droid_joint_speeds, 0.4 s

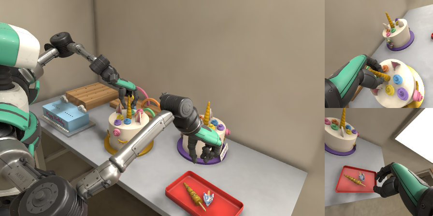R joints 96 69 -65 93 -104 79 -158, 573 -371 1091, 0 0 -100, 100 1 0, 16, tips 15 31 125, 24 62 125, 6 62 126, -10 40 66, -21 39 60. L joints 125 42 -101 120 72 -82 86, 486 80 1055, 4 -1 -100, -99 -11 -4, 12, tips 15 -33 125, 24 -59 125, 6 -61 125, -10 -42 58, -21 -41 52. Torso joints 232. Base. Camera 216 -859 1553, 37 81 -46, 92 -39 6

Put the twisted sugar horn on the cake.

[0.00, 0.00, 0.00, 0.00, 0.00, 0.00, 0.00, 0.83, 0.000, 0.000, 0.000, 0.000, 0.000, 0.000, 0.000, 0.000, 0.000, 0.000, 0.000, 0.000, 0.000, 0.000, 0.000, 0.00, 0.00, 0.00, 0.00, 0.00, 0.00, 0.00, 0.62, 0.000, 0.036, 0.000, 0.000, -0.040, 0.002, 0.000, -0.037, 0.002, 0.001, 0.004, 0.008, -0.001, 0.003, 0.008, 0.000, 0.000, 0.000, 0.000]
